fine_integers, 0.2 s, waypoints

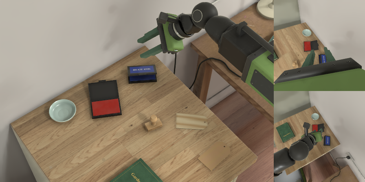R 224 -722 269, 46 -49 -74, -34 -87 37, 39. Camera 725 64 1359, -30 -49 -82, -85 52 -1
22424,-72179,26907,25425,-3121,7646,3917

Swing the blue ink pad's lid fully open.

19890,-77430,30107,23854,-3583,9194,3917
